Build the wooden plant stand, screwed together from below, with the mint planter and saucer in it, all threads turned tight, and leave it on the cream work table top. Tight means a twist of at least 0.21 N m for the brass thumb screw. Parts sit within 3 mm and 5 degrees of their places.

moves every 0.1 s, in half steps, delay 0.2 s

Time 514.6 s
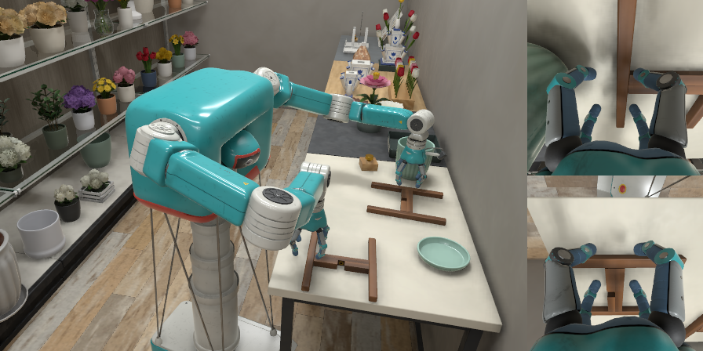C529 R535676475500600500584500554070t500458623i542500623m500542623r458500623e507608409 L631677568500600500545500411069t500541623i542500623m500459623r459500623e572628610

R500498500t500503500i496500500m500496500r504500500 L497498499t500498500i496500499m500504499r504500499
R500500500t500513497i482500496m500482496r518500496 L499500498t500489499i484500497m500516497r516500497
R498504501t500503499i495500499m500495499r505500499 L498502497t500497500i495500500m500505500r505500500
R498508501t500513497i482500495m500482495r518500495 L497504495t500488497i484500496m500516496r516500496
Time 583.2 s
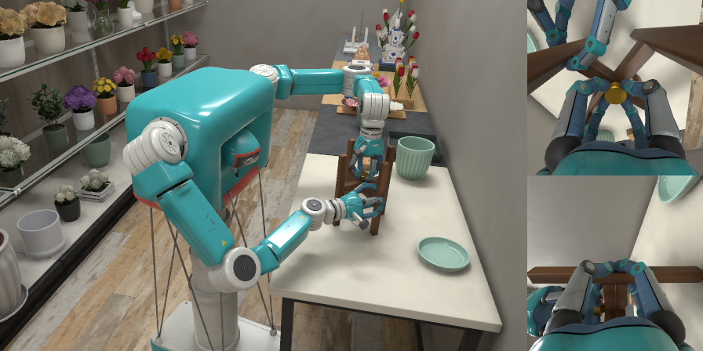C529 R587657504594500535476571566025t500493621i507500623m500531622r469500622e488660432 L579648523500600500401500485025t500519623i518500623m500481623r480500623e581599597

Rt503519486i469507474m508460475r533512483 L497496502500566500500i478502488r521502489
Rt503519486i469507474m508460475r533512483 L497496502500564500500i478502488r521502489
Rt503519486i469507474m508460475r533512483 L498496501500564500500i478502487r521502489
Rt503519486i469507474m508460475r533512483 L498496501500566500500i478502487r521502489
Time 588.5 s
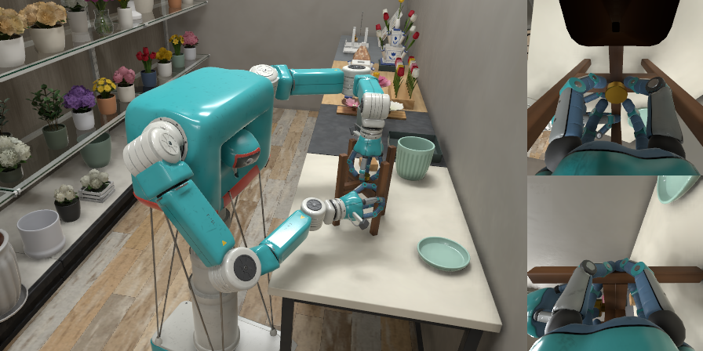C529 R588658504594500535476571566025t500493621i507500623m500531622r469500622e488660432 L579648524500600500540500591036t500525623i525500623m500476623r475500623e581599597

Rt503519486i469507473m508460474r532512483
Rt503519486i469507473m508460474r532512483 L498498501500504500500t500494500i496500501m500504501r505500500
Rt503519486i469507473m508460474r532512483 L500498500499510498500
Rt503519486i469507473m508460474r532512483 L500498500499524498500t500494500i495500500m500504500r505500500
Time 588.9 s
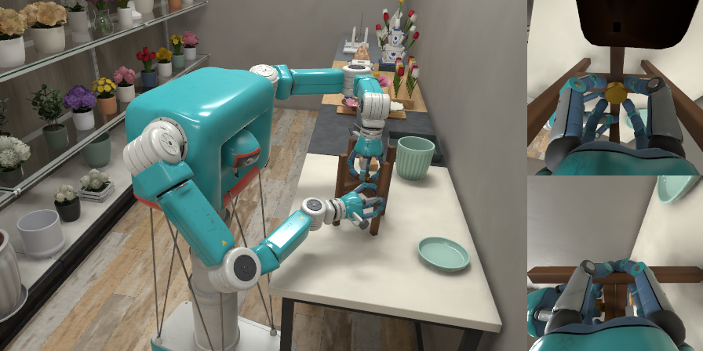C529 R588658504594500535476571566025t500493621i507500623m500531622r469500622e488660432 L579648524500600500540500592036t500525623i525500623m500476623r475500623e581599597

Rt503519486i469507473m508460474r532512483 L497498499500546500500t500499500i494500500m500506500r505500500
Rt503519486i469507473m508460474r532512483 L497498499500560500500i496500500m500503500r501500500
Rt503519486i469507473m508460474r532512483 L497498499500566500500t500492496i491500496m500509496r510500496
Rt503519486i469507473m508460474r532512483 L498498501500566500500t500485493i483500491m500516492r518500491
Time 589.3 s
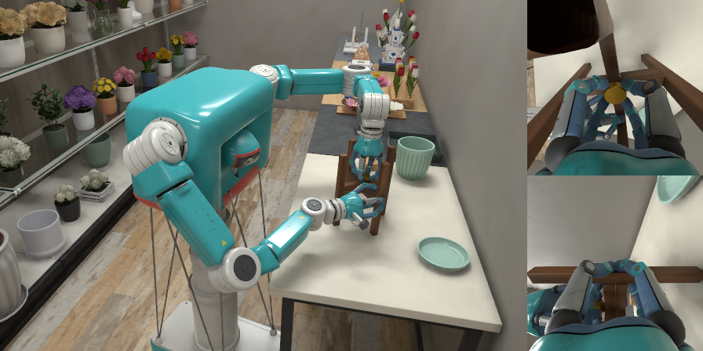C529 R588658504594500534476571566025t500493621i507500623m500531622r469500622e488660432 L579648523500600500561500579029t500522624i521500624m500480624r479500624e581599597

Rt503519487i469507474m508460475r532512484 L498496501500566500500t500481490i477500486m500522487r524500486
Rt503519486i469507474m508460475r532512484 L498496501500566500500t500482491i478500487m500521488r523500487
Rt503519486i470507474m508460474r532512483 L497496499500566500500
Rt503519486i470507474m508460474r532512483 L497496499500556500500i479501488
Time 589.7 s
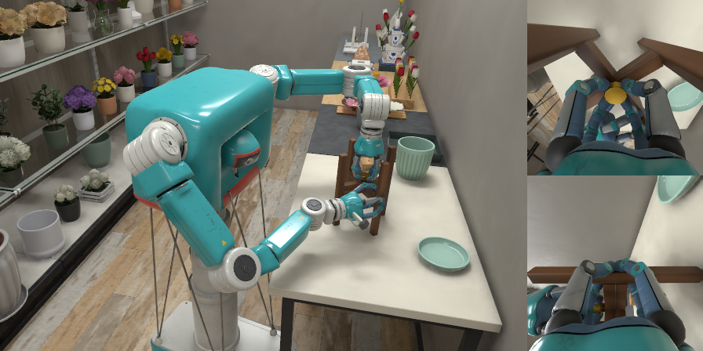C529 R588657504594500534476571566025t500493621i507500623m500531622r469500622e488660432 L579648524500600500591500542025t500520623i519500623m500481623r481500623e581599597

Rt503519486i470507474m508460474r532512483 L497496499500540500500m500520489r522501488
R498496501t503519486i470507475m508460475r532512484 L498496501500498500500
Rt503519486i470507475m508460475r532512484
Rt503519486i470507474m508460474r532512483
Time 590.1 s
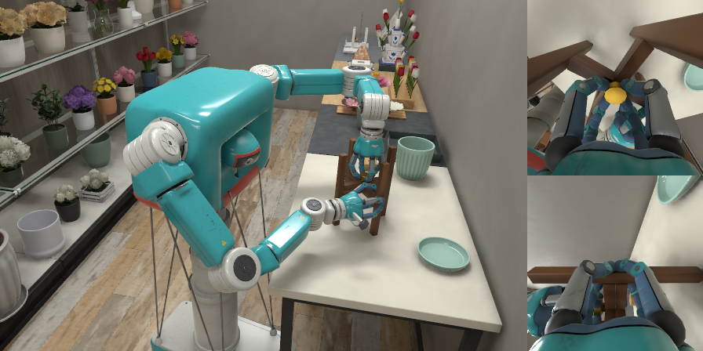C529 R587658504594500534476571566025t500493621i507500623m500531622r469500622e488660432 L579648524500600501600500510025t500520623i519500623m500482623r481500623e581599597

Rt503519486i469507473m508460474r532512483
Rt503519486i469507473m508460474r532512483
Rt503519486i470507474m508460474r532512483 Li478501488r522501488
Rt503519487i470507475m508460475r532512484 L498498501500506500500i478501488r522501488
Rt503519486i470507474m508460474r532512483 L498498501500516500500i478501488r522501488
Rt503519486i469507473m508460474r532512483 L498496501500522500500i478501488r522501488
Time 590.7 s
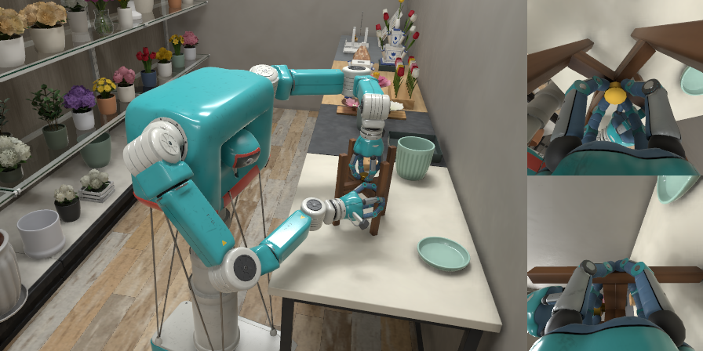C529 R588657504594500535476571566025t500493621i507500623m500531622r469500622e488660432 L579648524500600501599500516025t500520623i519500623m500481623r481500623e581599597

Rt503519486i470507474m508460474r532512483 L498496501500524500500i478502488r522502488
Rt503519487i470507475m508460475r532512484 L497496499500524500500i478502488r522502488
Rt503519487i470507475m508460475r532512484 L497498499500524500500i479502488r522502488
Rt504519487i470507475m508460475r532512484 L497496499500518500500i479502488r522502488
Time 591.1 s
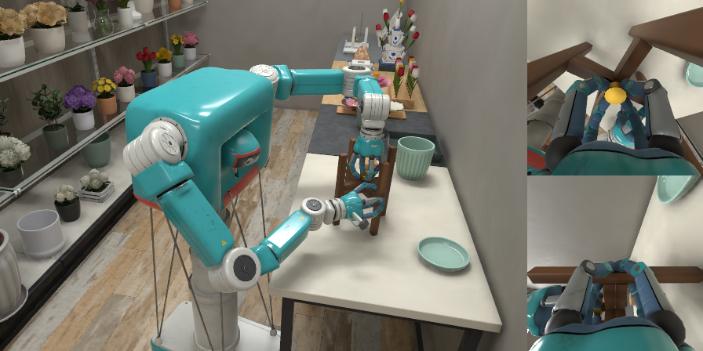C529 R587658504594500534476571566025t500493621i507500623m500532622r469500622e488660432 L580648524500600501600500503025t500520623i519500623m500482623r481500623e581599597

Rt504519487i470507475m508460475r532512484 Li478502488r522502488
Rt504519487i470507475m508460475r532512484 Li478502488r522502488
Rt504519487i470507475m508460475r532512484 Li478502488r522502488
Rt504519487i470507475m508460475r532512484 Lt500484492i480502489m499518490r520502489
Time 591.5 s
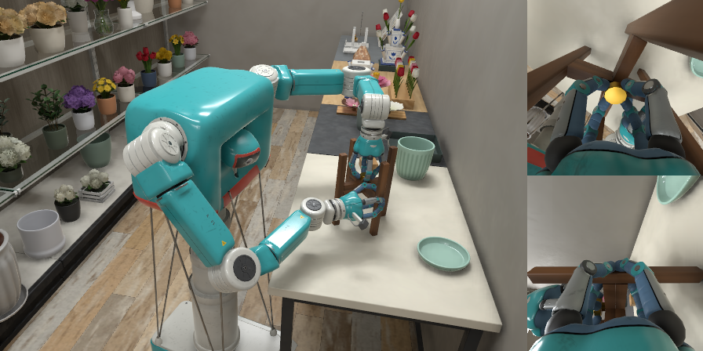C529 R587658504594500534476571566025t500493621i507500623m500532622r469500622e488660432 L580648524500600501600500492025t500520623i519500623m500482623r481500623e581599597

Rt504519487i470507475m508460475r532512484 Lt500493497i491501496m500509496r509501496
Rt504519487i470507475m508460475r532512484 Lt500501500i501500500m500499500r499500500
Rt504519487i470507475m508460475r532512484 Lt500501500i501500500m500498500r498500500
Rt504519487i470507475m508460475r532512484 Lt500502500i502500500m500497500r497500500
Rt504519486i469507474m508460475r532512484 L498498501t500503500i503500500m500496500r496500500
Rt504519486i469507474m508460475r532512484 Lt500508499i508500499m500492500r492500500
Rt504519486i470507474m508460474r532512483 Lt500506499m500492500
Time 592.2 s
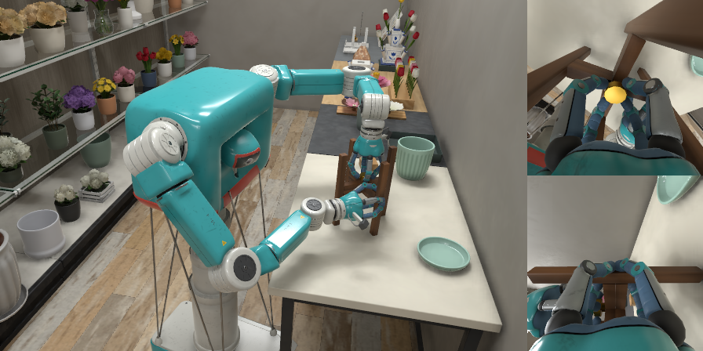C529 R588658504594500534476571566025t500493621i507500623m500531622r469500622e488660432 L579648524500600501600500491030t500523624i522500623m500479623r479500623e581599596

Rt504519486i470507474m508460474r532512483 Lt500504500i505500500
Rt504519486i470507474m508460474r532512483
Rt504519486i469507474m508460475r532512484
Rt504519486i469507474m508460475r532512484 L498494501
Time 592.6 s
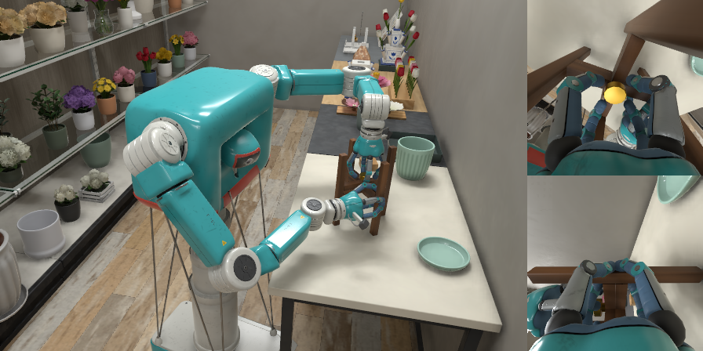C529 R588657504594500534476571566025t500493621i507500623m500531622r469500622e488660432 L579648524500600501600500491044t500529623i528500623m500472623r472500623e581599596

Rt504519486i469507474m508460475r532512484 L498490501
Rt504519487i469507474m508460475r532512484 L498474501
Rt504519487i469507474m508460475r532512484 L497454499
Rt504519486i469507473m508460474r532512483 L499434498
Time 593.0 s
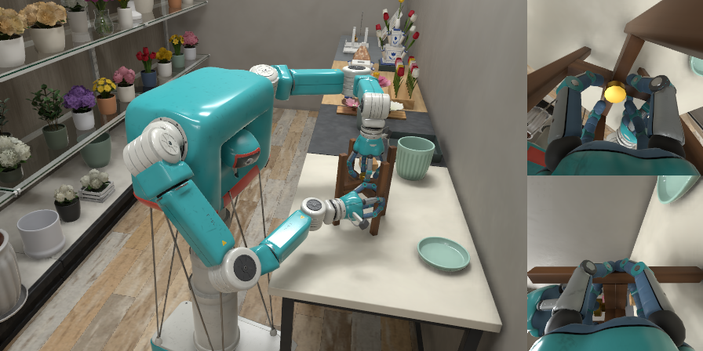C529 R588658504594500534476571566025t500493621i507500623m500532622r469500622e488660432 L579648524500600501600500491046t500530623i530500623m500470623r471500623e581599596

Rt504519486i469507473m508460474r532512483 L498422501
Rt504519486i469507474m508460475r532512484 L499416503499502498500
R497494499t504519486i469507474m508460475r532512484 L503412508497504495500
R497484499t504519487i469507474m508460475r532512484 L507408517490506490500
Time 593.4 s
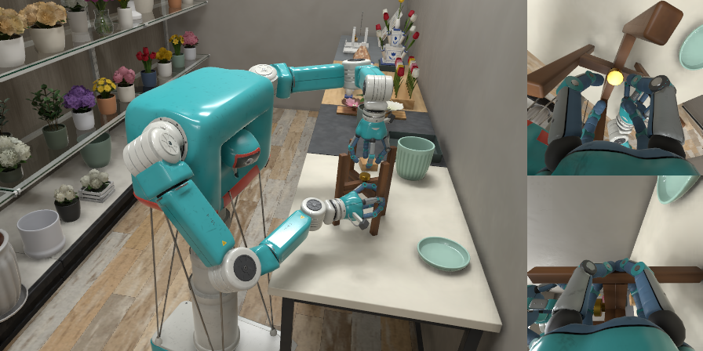C529 R588658504594500534476571566025t500493621i507500623m500532622r469500622e488660432 L579633524500600501600500491046t500530623i530500623m500470623r471500623e581593596

R498474501t504519487i469507474m508460475r532512484 L512404528487508485500
R496468501509498506500t504519487i470508475m508460475r532512484 L518402536484510480500
R491470497519498514500t504519486i470508475m508460475r532512484 L520400540481510476500
R487474492532496519500t504519486i470508475m508460475r532512484 L520398540480508475500
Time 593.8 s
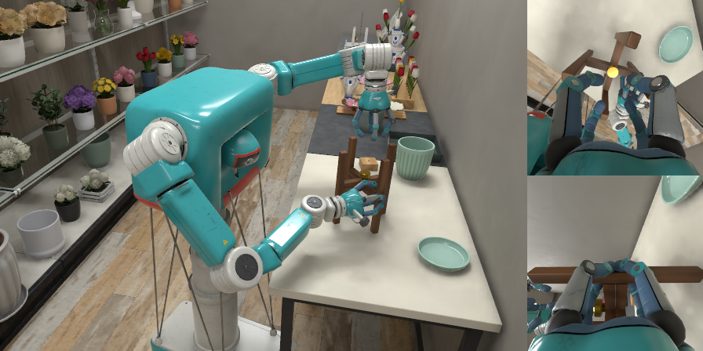C529 R587655504594500535475571566025t500493621i507500623m500531622r469500622e489659431 L582614528509599493598490486046t500530623i530500623m500470623r471500623e579583600

R483484490542494527500t504519486i470508475m508460475r532512484 L520398540480506475500
R480492489549494532500t504519487i470508475m508460475r532512484 L518406541483498478500
R480496489551496533500t504519487i470508475m508460475r532512484 L518418544488488482500
R481498494551496533500t504519487i470508475m508460475r532512484 L517446549500482493500
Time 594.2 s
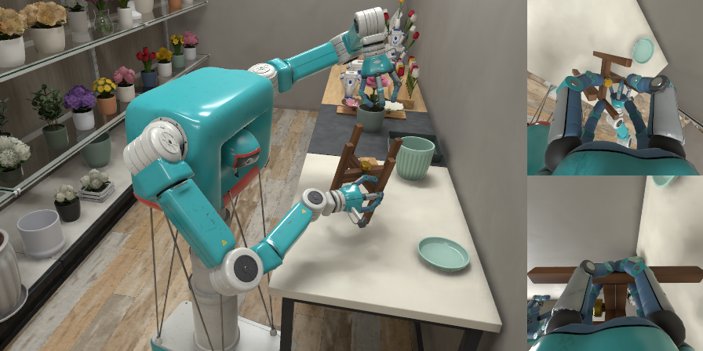C529 R585651502592507539463548579025t500493621i507500623m500531622r469500622e489656427 L587592536526594478594470484046t500530623i530500623m500470623r471500623e573575612

R482498495550496534500t504519486i470508475m508460475r532512484 L516478555512482504500e477472523
R482498498551498536500t504519486i470508475m508460475r532512484 L512500550518490509500e479474519
R482498498551500536500t504519486i470508475m508460475r532512484 L506504537516498509500e486484512
R481500501550500534500t504519486i470508475m508460475r532512484 L502502521e492492506
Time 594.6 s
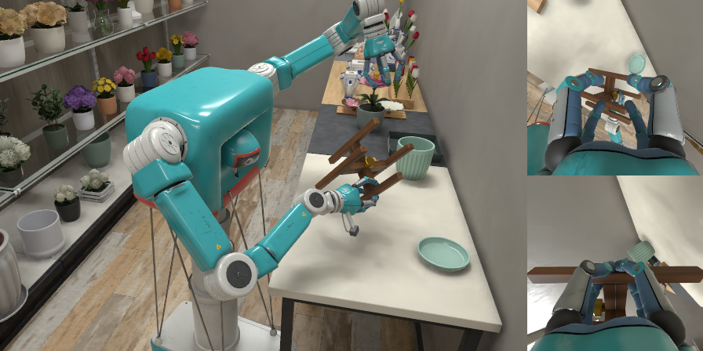C529 R581652501588513545454511588025t500493621i507500623m500531622r469500622e486657423 L591584545532593481594466494046t500530623i530500623m500470623r471500623e568570619

R482500502549500532500t504519487i470508475m508460475r532512484 L500500507504500502500e495494503
R482502505549502532500t504519486i470508474m508460474r532512484 Le497494502
R483500507549502532500t504519486i470508475m508460475r532512484
R482504510549502532500t504519486i470508474m508460475r532512484
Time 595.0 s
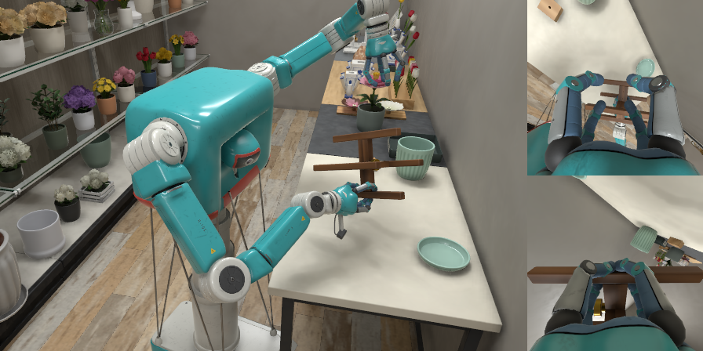C529 R578653501584518551457467584025t500493621i507500623m500531622r469500622e483659423 L592585551528595489595471492046t500530623i530500623m500470623r471500623e565567621

R482502510550502531500t504519486i470508474m508460474r532512484 L498498501
R480502509549500532500t504519486i470507474m508460475r532512484
R480502509549500532500t504519486i470508474m508460475r532512484
R478502510549500532500t504519486i470508474m508460474r532512484
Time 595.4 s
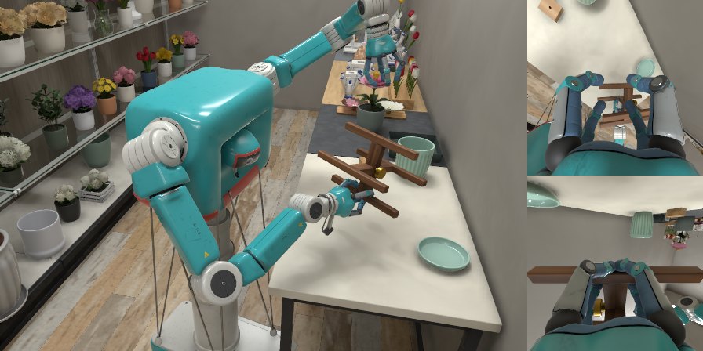C529 R574654502580519557471430565025t500493621i507500623m500531622r469500622e479663426 L592585551528595489595471492046t500530623i530500623m500470623r471500623e565567621

R478502510547500531500t504519486i469507474m508460475r532512484
R476500511547500531500t504519486i469507474m508460475r532512484
R473500511549500532500t504519486i469507474m508460475r532512484
R471500508546500532500t504519486i469507474m508460475r532512484
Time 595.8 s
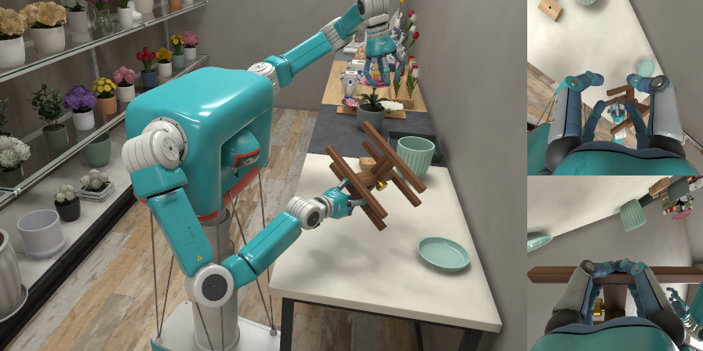C529 R569655504575516564494405530025t500493621i507500623m500531622r469500622e474667428 L592585551528595489595471492046t500530623i530500623m500470623r471500623e565567621

R468500507546498532500t504519486i469507473m508460474r532512484
R468498507546496532500t504519486i469507473m508460474r532512484
R467496505546496532500t504519486i469507473m508460474r532512484
R465496502544496533500t504519486i469507473m508460474r532512484e466514506
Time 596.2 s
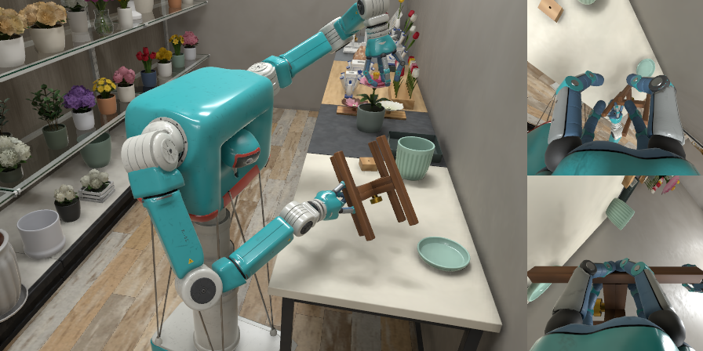C529 R563656506571510570519402495025t500493621i507500623m500531622r469500622e467670431 L592585551528595489595471492046t500530623i530500623m500470623r471500623e565567621

R462496501544494533500t504519486i469507473m508460475r532512484e466512506
R465494502539492529500t504519486i469507473m508460474r532512484
R472494502531494525500t504519486i469507473m508460475r532512484
R481494501520496518500t504519486i469507473m508460475r532512484
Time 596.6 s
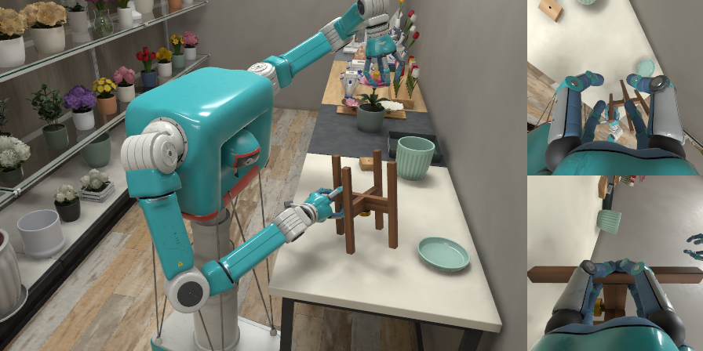C529 R557656506567504574541415467025t500493621i507500623m500532622r469500622e460673432 L592585551528595489595471492046t500530623i530500623m500470623r471500623e565567621

R489494502509498506500t504519486i469507472m508460474r532512484
R496496501t504519486i469507472m508460474r532512484
R498498501499500498500t504519486i469507473m508460475r532512484
R498496501t504519486i469507473m508460475r532512484
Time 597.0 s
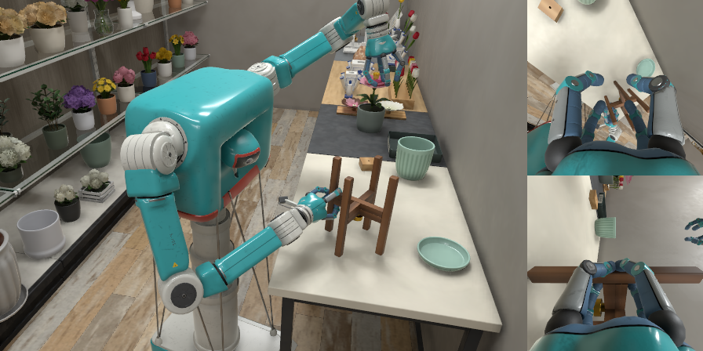C529 R553655507564500577554429455025t500493621i507500623m500532622r469500622e456674432 L592585551528595489595471492046t500530623i530500623m500470623r471500623e565567621

Rt504519486i469507472m508460474r532512484
Rt504519486i468507472m508460474r532512484
Rt504519486i469507473m508460475r532512484 Lt500501500i502500500m500498500r498500500
R498498501498500497500t504519486i469507473m508460474r532512484 Lt500510500i510500500m500490500r490500500
R498500501t504519486i469507473m508460475r532512484 Lt500518500i518500500m500482500r482500500
R497504499498500497500t504519486i469507472m508460474r532512484 Lt500524500i524500500m500476500r475500500
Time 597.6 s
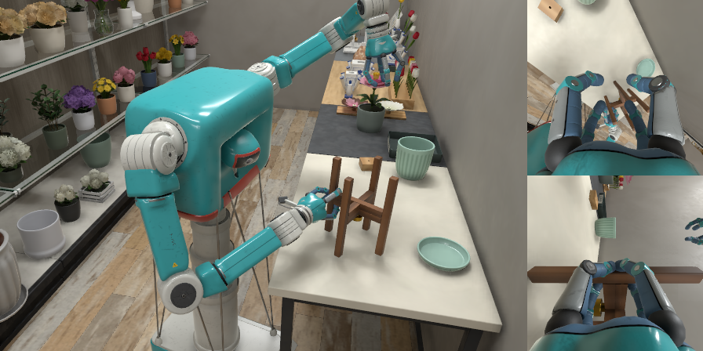C529 R553656507564500577554429455025t500493621i507500623m500532622r469500622e456674432 L592585551528595489595471492047t500530623i530500623m500470623r470500623e565567621

R497506499t504519486i468507472m508460474r532512484 Lt500523500i527500500m500473500r473500500
R500506500498500497500t504519486i469507473m508460475r532512484 Lt500523500i527500500m500474500r473500500
R498506501t504519486i469507473m508460474r532512484 Li519500499m500481499
R498506501t504519486i469507472m508460474r532512484 Lm500490499
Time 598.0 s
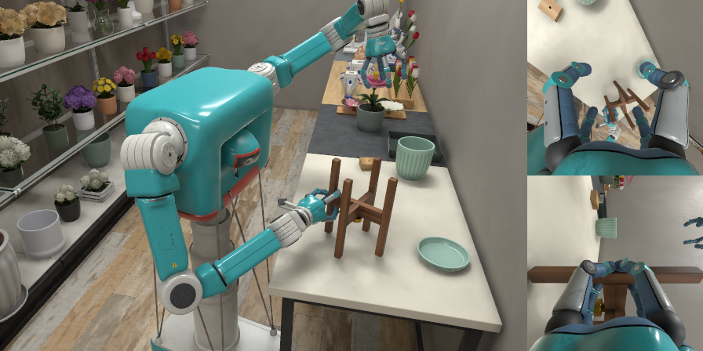C529 R553657506564500577553428455025t500493621i507500623m500532622r469500622e456674432 L592585551528595489595471492096t500555624i554500624m500446624r446500624e565567621

R498508501t504519486i469507472m508460474r532512484 Lt500505499
R498508501t504519486i469507473m508460475r532512484
R498496501499500498500t504519486i467507471m508460475r532512484
Rt504519486i466507468m508460474r532512484
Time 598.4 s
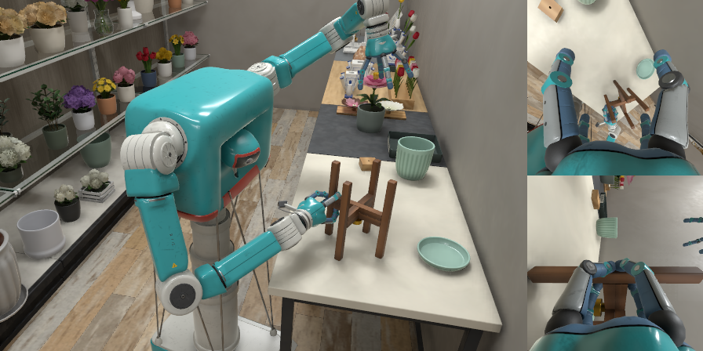C529 R553659506564499576553428455025t500493621i507500623m500532622r469500622e456674431 L592585551528595489595471492126t500571624i572500623m500427623r428500624e565567621

Rt504519486i470508474m508460475r532512484
Rt504519486i470508474m508460474r532512484
Rt504519486i470508474m508460475r532512484
Rt504519486i469507472m508460474r532512484
R498498501500500500500t503517488i470505475m505461477r531509486
Rt501508495i485502491m503481493r514503496
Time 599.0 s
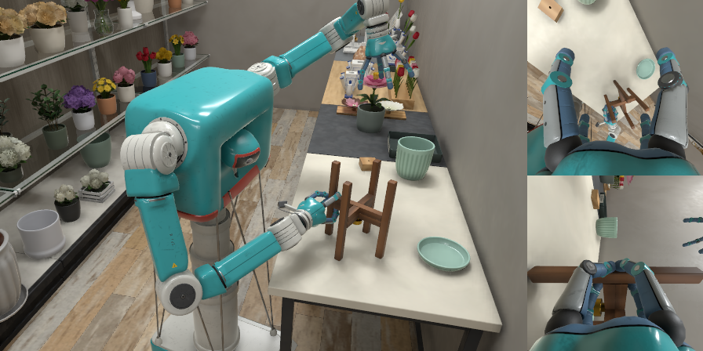C529 R553659506564499576553428455025t500493621i507500623m500532622r469500622e456674431 L592585551528595489595471492126t500573623i573500623m500427623r428500624e565567621

Rt500499500i501500500m500500501r500500501
Rt500498500i502500500m500501500r499500500
Rt500498500i503500500m500502500r498500500
Rt500497499i503500499m500503499r497500499
Rt500483500i516500499m500509500r490500500
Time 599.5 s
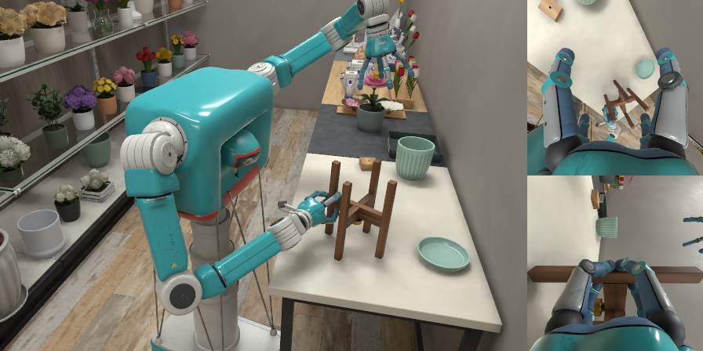C529 R553659506565499576553428454030t500491622i509500623m500534623r466500623e456674431 L592585551528595489595471492126t500573623i573500623m500427623r428500624e565567621

Rt500473500i531500499m500520500r479500500
Rt500470501i531500500m500523500r478500500
Rt500481501m500514500r487500500
Ri510500500m500503500r497500500
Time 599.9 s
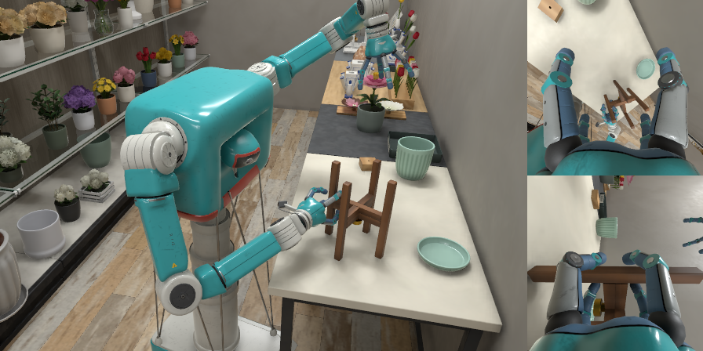C529 R553659507564499576553428455055t500475622i523500623m500543623r457500623e456674431 L592585551528595489595471492126t500573623i573500623m500427623r428500624e565567621

Rm500496500r503500500
Rm500494500r506500500
Rm500493500r507500500
Rm500493500r507500500
